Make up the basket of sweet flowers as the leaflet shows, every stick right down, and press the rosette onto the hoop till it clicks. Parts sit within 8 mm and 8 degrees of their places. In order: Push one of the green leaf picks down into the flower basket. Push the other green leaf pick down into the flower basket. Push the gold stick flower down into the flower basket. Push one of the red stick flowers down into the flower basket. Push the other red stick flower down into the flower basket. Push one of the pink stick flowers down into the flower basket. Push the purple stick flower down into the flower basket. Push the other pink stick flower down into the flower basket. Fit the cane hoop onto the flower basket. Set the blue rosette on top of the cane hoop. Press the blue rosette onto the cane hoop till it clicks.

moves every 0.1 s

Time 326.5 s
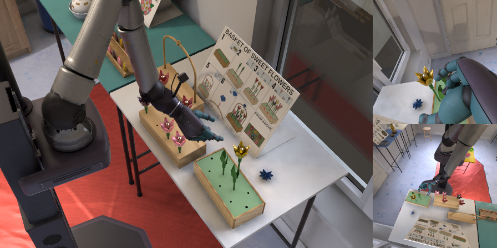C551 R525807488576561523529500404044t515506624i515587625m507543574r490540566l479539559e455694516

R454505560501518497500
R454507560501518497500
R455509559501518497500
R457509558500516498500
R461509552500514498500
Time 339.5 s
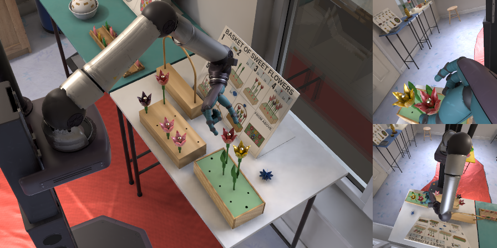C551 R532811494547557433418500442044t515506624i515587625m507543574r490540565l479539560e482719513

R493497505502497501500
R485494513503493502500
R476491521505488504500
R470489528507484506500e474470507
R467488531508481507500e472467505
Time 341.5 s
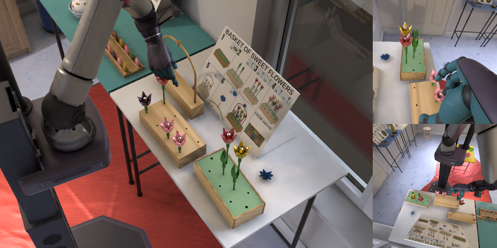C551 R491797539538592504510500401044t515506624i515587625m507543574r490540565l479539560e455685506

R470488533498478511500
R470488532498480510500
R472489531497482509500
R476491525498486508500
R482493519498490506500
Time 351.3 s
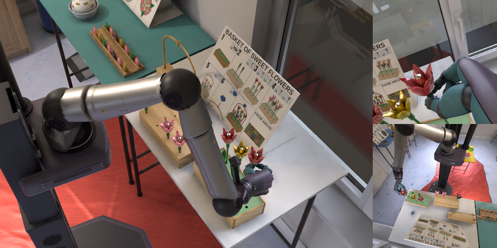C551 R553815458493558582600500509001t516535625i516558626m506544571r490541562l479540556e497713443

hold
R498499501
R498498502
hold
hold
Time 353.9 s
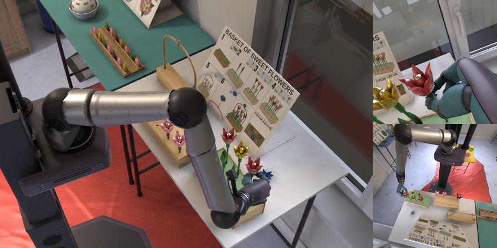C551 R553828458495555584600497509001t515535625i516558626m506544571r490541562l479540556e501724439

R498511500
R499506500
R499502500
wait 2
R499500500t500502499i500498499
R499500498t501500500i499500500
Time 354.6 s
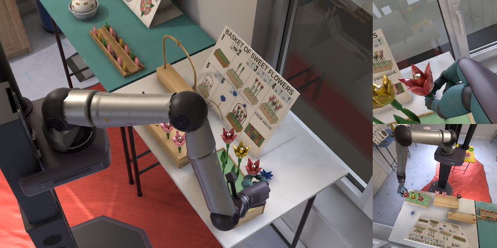C551 R553830457495555584600496508001t515535625i516558626m506544571r490541562l479540556e502727438

R499500494t500498500i500502500
R499499490t500496500i500504500
R500496483t499492500i500509500m500500501r500500501l500500501
R500491477t499494500i499508500m500500502r500500502l500500502
R501482476t500497500i499505500
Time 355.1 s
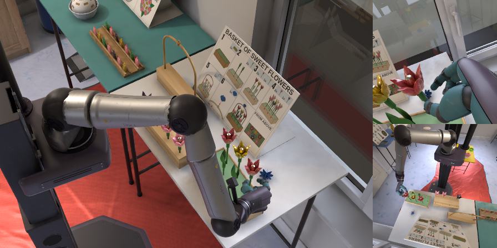C551 R554829453495555583600497509012t515528625i516565626m506544572r490541563l479540557e501727436

R501472477m500500502r500500502
R500462482l500499501
R500456486i500499500m500500501r500499502
R499461491
R499470494l500500501
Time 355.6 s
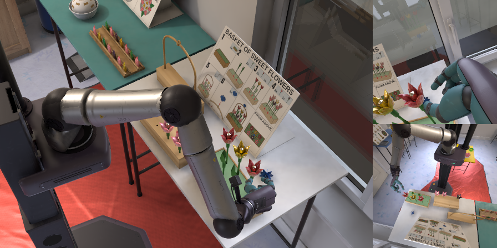C551 R554814445495555583600496508012t515527625i515566626m506543574r491540566l479539559e498718435

R499482498
R499491499
R499496500
hold
hold
R493497503500501500500
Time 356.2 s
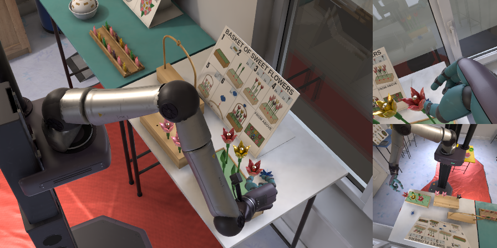C551 R554811444495555583600496508012t515528625i515566626m506543574r491540566l478539560e496715436

R485496507499503500500
R472493515497507500500
R459492524496512500500
R450494533494516501500
R446499541493519501500
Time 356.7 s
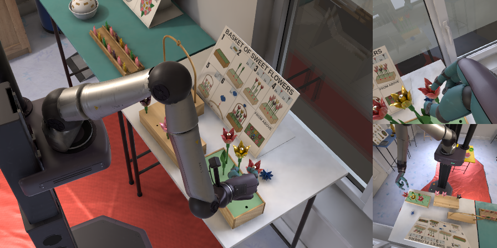C551 R544809450505558581600497497012t515528625i515566626m506543574r491540566l478539560e492704440

R447504546492521502500
R449509547492522503500e490478535
R452512547492522504500e496487539
R454514546492522504500e501495544
R456514544492522504500e504502550
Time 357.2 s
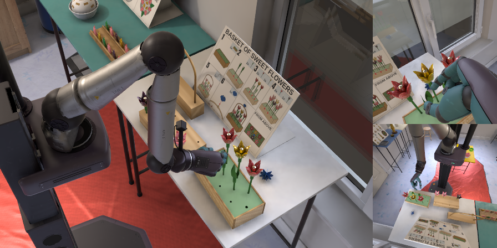C551 R523813471528567568593498464012t515528625i515566626m506543574r491540566l478539560e488695455

R457514543492523505500
R457515541493523505500
R457515541493523506500
R456514540493523506500
R455513540493523506500
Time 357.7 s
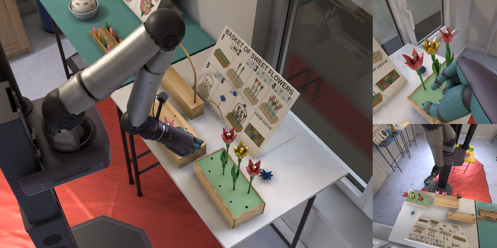C551 R508819487541575552579499439012t515528625i515566626m506543574r491540566l478539560e488699479

R453514541494523506500
R451514541494523507500
R448514541495523507500
R447514540496522507500
R450512535497519506500
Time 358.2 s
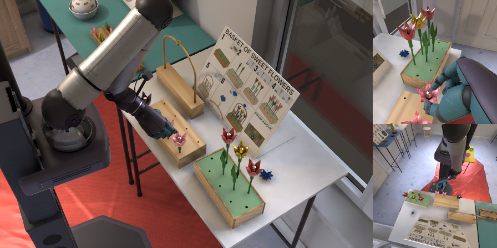C551 R488825503547582532556499417012t515528625i515566626m506543574r491540566l478539560e480704503

R457510529498515505500
R469507520498511504500
R479505512499507503500
R489502506
hold
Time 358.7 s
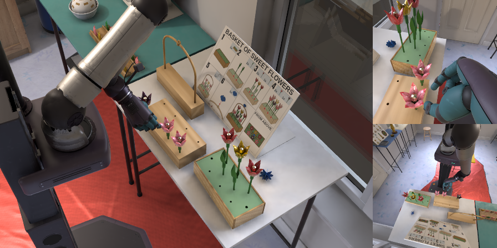C551 R475828512547586522543500410012t515528625i515566626m506543574r491540566l478539560e477709512

R498500500
hold
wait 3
R501500497
hold
hold
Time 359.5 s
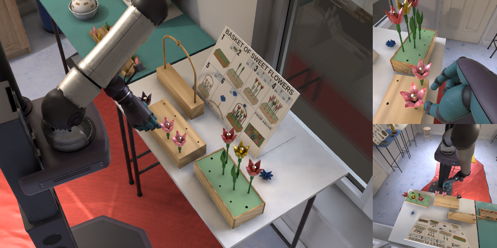C551 R475828512546586522543500410012t515528625i515566626m506543574r491540566l478539560e477709512

hold
hold
R501505499
R502513500
R504527501
R506538502
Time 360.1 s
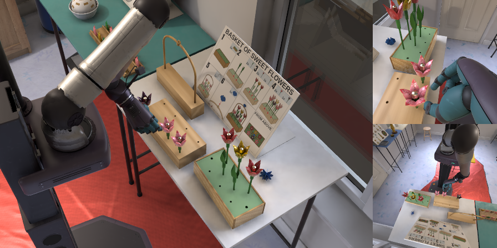C551 R476834512547586522543500410012t515528625i515566626m506543574r491540566l478539560e478713514

R508543503
R511540504
R514532505
R516522506t500506500i500493500
R515513505
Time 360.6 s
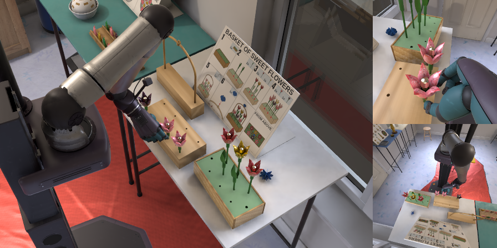C551 R482848515547586522543500410008t515530625i515563626m506543574r491540566l478539560e480727519

R512506504t500506500i501493500
R507502501t500505500i501492500
Rt500505500i501493500
R501499499t500503499i500495498
Rm500500499r500501498l501500499
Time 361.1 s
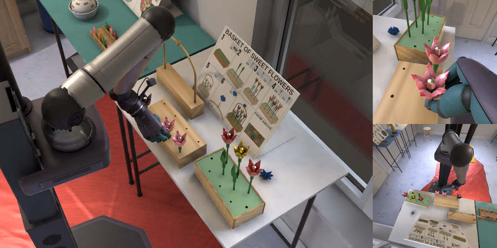C551 R484849515546586522543500410002t515533625i516557627m506544574r491540566l478539560e481727518

Rm500500498l501500498
Rm500500497r500500497
Rr499500498l500500498
hold
R499496499
R499489499e502492494
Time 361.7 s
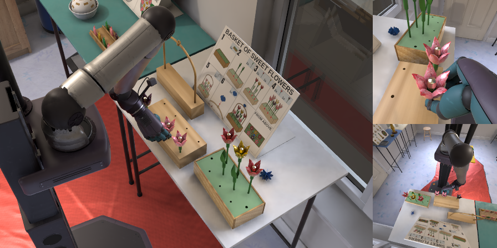C551 R484849516547586522543500410002t515533625i516557626m506544571r490540563l479539557e481727518

R499480499
R500470498
R500462498
R500456498
R507455498
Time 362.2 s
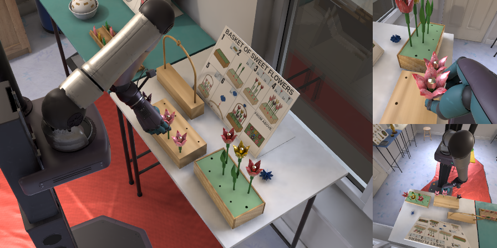C551 R484839516546586522543500410002t515533625i516557626m506544571r490540563l479539557e480716513

R519457497
R533460494
R545462488
R551467478
R551474466
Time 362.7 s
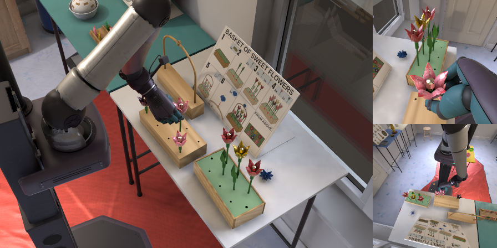C551 R496822514546586522543500410002t515533625i516557626m506544571r490540563l479539557e479698497

R546483455
R539490445
R532495438e504488459
R526497434e504490459
R521499431e504492459
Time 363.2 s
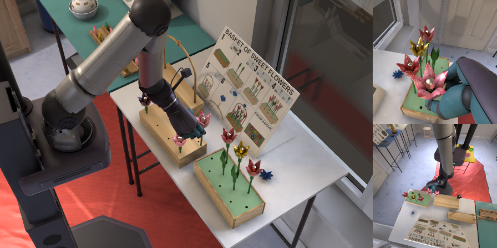C551 R515816491546586522543500410002t515533625i516557626m506544571r490540563l479539557e480690479

R519499430e502493459
R519502431500501500500
R522505433
R526513438
R532521445
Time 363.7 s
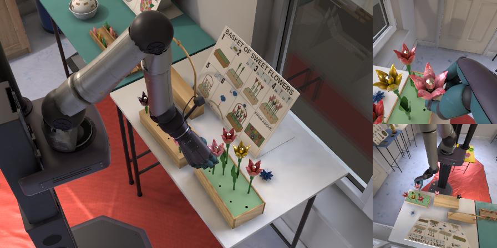C551 R524818464546586522543500409002t515533625i516557626m506544571r490540563l479539557e482689463

R534528456
R532531468
R525528480
R516521489
R508513495
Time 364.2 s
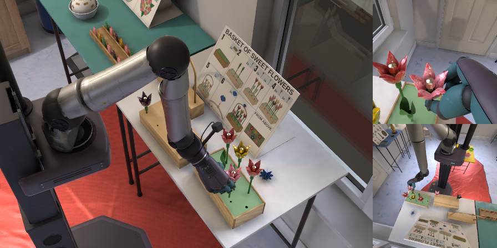C551 R537829451546586522543500409002t515533625i516557626m506544571r490540563l479539557e491700455

R503507497t501504499i500497499
hold
R500501499
hold
R499500500
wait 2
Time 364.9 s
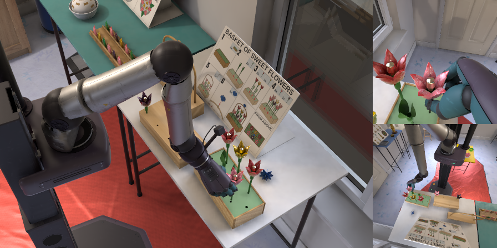C551 R538831451547586522542500409002t515534625i516557626m506544571r490540563l479539557e493702454

hold
hold
R498499501
hold
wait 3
R499504500
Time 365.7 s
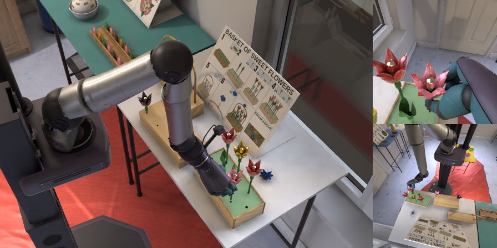C551 R537831451547586522542500409002t515534625i516557626m506544571r490540563l479539557e493702455

R500509501
R500512501
R500512500
hold
hold
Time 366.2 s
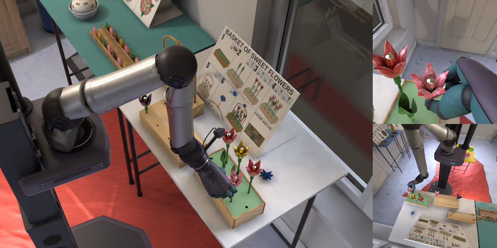C551 R538835451546586522542500409002t515534625i516557626m506544571r490540563l479539557e495706455

hold
R499500500
hold
hold
R498503499501500499500
R497508498502500498500
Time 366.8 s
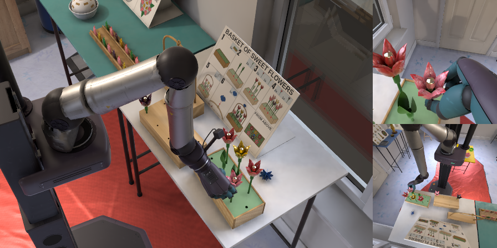C551 R537836451547585522542500409002t515534625i516557626m506544571r490540563l479539557e496707454

R496514498503500497500
R496517498503500496500
R497519498
R498519499
R499516500
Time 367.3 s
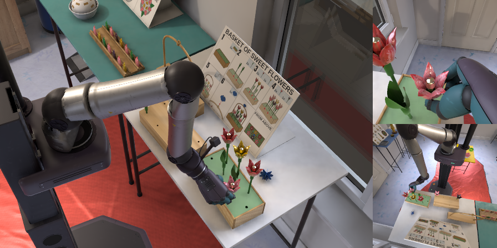C551 R537844451550583525542501409002t515534625i516557626m506544571r490540563l479539557e500715451

R499512500
hold
hold
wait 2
R498500499t500502500i500498500
R497500499t499500500i500499500
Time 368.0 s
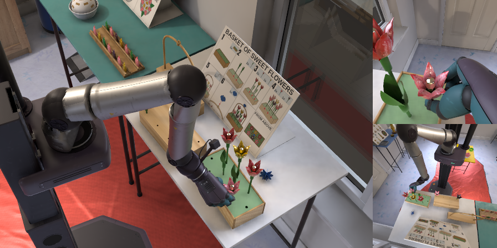C551 R537846450550583525542501409002t515534625i516558626m506544571r490540563l479539557e501718451

R493499497t500498500i500502500
R489496495t500496500i499504500
R485488493t500493499i499509499m500500501r500500501l500500501
R482477492t500495500m500500502r500500502l500500502
R483464492t500498500i500505500m500500502
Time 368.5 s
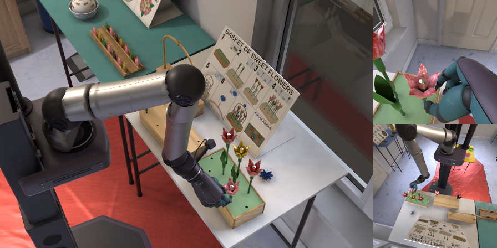C551 R533843449550583525542501409011t515528624i515564625m506544572r490540564l478539558e500715449

R485455493m500500502r500500502e474454495
R489457495e473456497
R492465497m500500501e477465499
R495479499l501500501e486479500
hold
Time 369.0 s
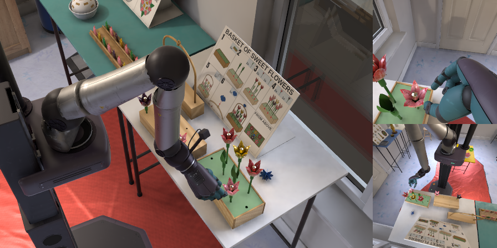C551 R528828447550583525542501409012t515528625i515566626m506544574r490540566l478539559e490700448

hold
hold
hold
R495499505
R489498512
R479497525
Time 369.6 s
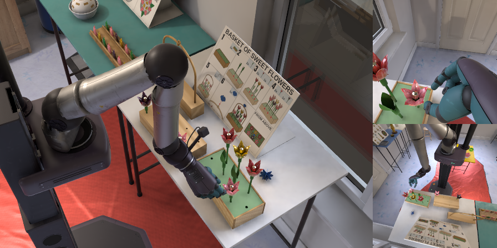C551 R527827448550583525542502409012t515528625i515566626m506544574r490540566l479539560e490699449

R470497537
R463497548
R459498555500500499500
R457498558
R456499559
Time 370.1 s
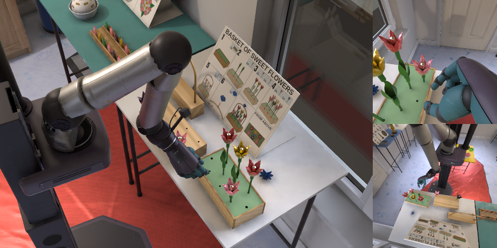C551 R515826465551583525542501409012t515528625i515566626m506544574r490540566l479539560e492701463

R457499559500500499500e505519551
R457500559e503522552
R457500559501499499500e499523553
R457500559501499498500e496523555
R455501558
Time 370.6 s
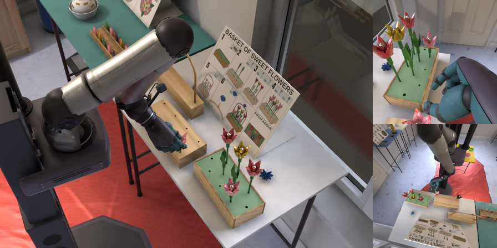C551 R495826492552582525542501409012t515528625i515566626m506544574r490540566l479539560e493709485

R455501557
R454501557500500499500
R453501556
R452501556500500499500e477524551
R453502555501500499500
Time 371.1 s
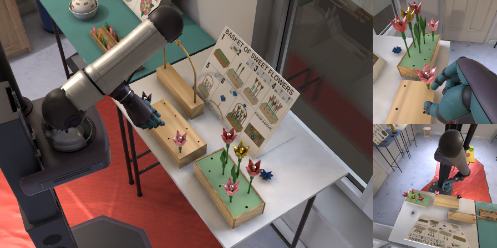C551 R477826516553581525542500409012t515528625i515566626m506544574r490540566l479539560e486719508

R453503554
R454503552
R458504547
R464503540500499499500
R473503529e481515522
